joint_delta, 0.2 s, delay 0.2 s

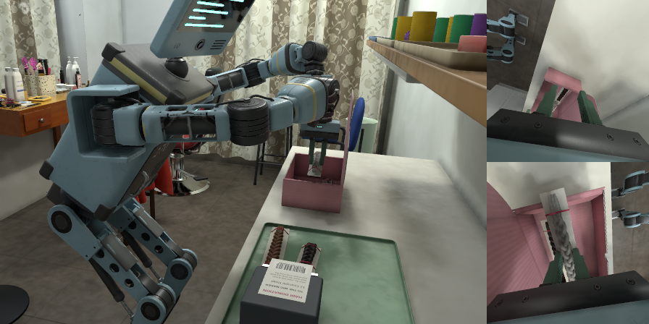R joints 127 0 -81 64 90 -100 -26, 570 34 119, 0 -1 -100, -100 0 0, 20. L joints 139 60 -84 93 111 -93 -38, 538 317 217, 11 -32 -94, 97 25 3, 40. Torso joints 314. Base. Camera 604 -1159 484, -20 93 -31, 97 22 4

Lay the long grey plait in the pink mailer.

R503422503411487505488495 B500500500
